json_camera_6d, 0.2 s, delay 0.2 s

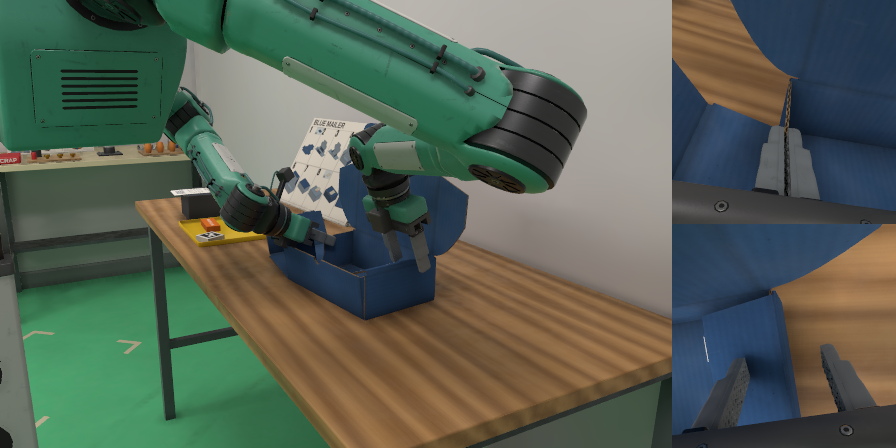R 126 60 989, 29 86 42, 58 20 -79, 60. L -17 32 1188, 73 30 61, 58 20 -79, 2. Base. Camera 392, 0 -97 -25
{"right": {"position": [0.126, 0.060, 0.989], "rotation": [0.764, -0.473, 0.439, 0.578, 0.198, -0.792], "gripper": 0.060}, "left": {"position": [-0.017, 0.032, 1.188], "rotation": [0.360, -0.933, 0.025, 0.575, 0.200, -0.793], "gripper": 0.002}, "base": [0.000, 0.000, 0.000]}

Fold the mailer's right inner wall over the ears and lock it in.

{"right": {"position": [0.122, 0.109, 1.002], "rotation": [0.716, -0.592, 0.371, 0.576, 0.201, -0.792], "gripper": 0.019}, "left": {"position": [-0.016, 0.039, 1.191], "rotation": [0.374, -0.927, 0.028, 0.572, 0.207, -0.794], "gripper": 0.000}, "base": [0.000, 0.000, 0.000]}
